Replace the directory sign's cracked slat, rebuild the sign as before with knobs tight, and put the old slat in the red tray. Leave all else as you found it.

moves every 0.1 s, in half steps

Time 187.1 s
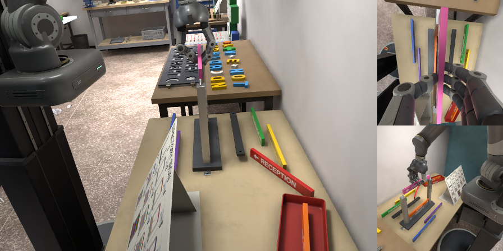C528 R502566496512599503599488497006t500485674i530513677m500514677r470514677e421433476

R500514498502504500500t500527485i500482492r500485493
R500518498
R500516500
R500510498
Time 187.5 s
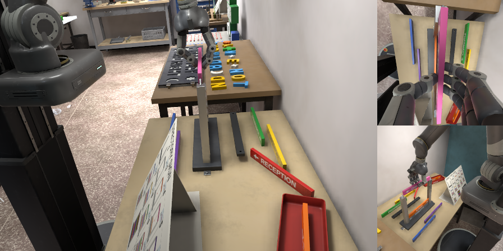C528 R502569496512599503599488495006t500485674i530513677m500514677r470514677e423434477

R500504494
R500502494498500500500
R500504498
R500512502496500500500
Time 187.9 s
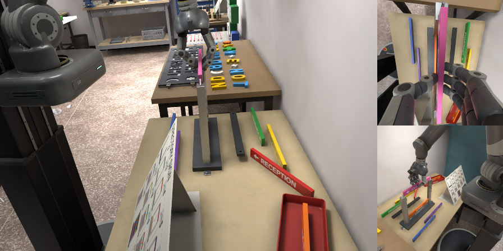C528 R502570495512599503599488495006t500485674i530513677m500514677r470514677e423434478

R500514502494500500500
R500510502
hold
hold
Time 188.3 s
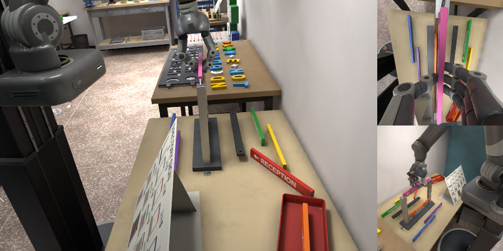C528 R502572495512599500599488495006t500485674i530513677m500514677r470514677e424435480

hold
R500538500
R500580500
R500604500
